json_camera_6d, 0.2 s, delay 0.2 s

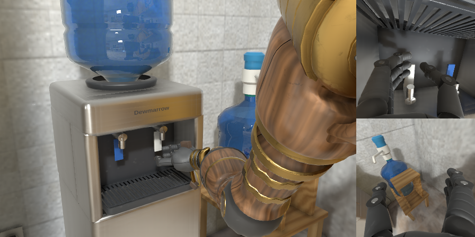R 578 -82 906, 2 0 100, 99 13 -2, 126, tips 0 -75 145, 23 74 147, 0 74 147, -23 74 147. L -49 125 1009, -69 5 72, -70 19 -69, 18, tips 0 18 145, 23 -17 146, 0 -17 146, -23 -19 147. Camera 1160, 0 -96 -27
{"right": {"position": [0.578, -0.082, 0.906], "rotation": [0.130, -0.992, -0.004, 0.991, 0.130, -0.024], "gripper": 0.126, "thumb": [0.000, -0.075, 0.145], "index": [0.023, 0.074, 0.147], "middle": [0.000, 0.074, 0.147], "ring": [-0.023, 0.074, 0.147]}, "left": {"position": [-0.049, 0.125, 1.009], "rotation": [0.170, 0.980, 0.102, -0.701, 0.194, -0.686], "gripper": 0.018, "thumb": [0.000, 0.018, 0.145], "index": [0.023, -0.017, 0.146], "middle": [0.000, -0.017, 0.146], "ring": [-0.023, -0.019, 0.147]}}

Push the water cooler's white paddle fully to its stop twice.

{"right": {"position": [0.578, -0.082, 0.906], "rotation": [0.130, -0.992, -0.005, 0.991, 0.130, -0.024], "gripper": 0.126, "thumb": [0.000, -0.075, 0.145], "index": [0.023, 0.074, 0.147], "middle": [0.000, 0.074, 0.147], "ring": [-0.023, 0.074, 0.147]}, "left": {"position": [-0.073, 0.118, 1.030], "rotation": [0.170, 0.980, 0.102, -0.701, 0.193, -0.687], "gripper": 0.018, "thumb": [0.000, 0.019, 0.145], "index": [0.023, -0.016, 0.146], "middle": [0.000, -0.016, 0.146], "ring": [-0.023, -0.018, 0.147]}}
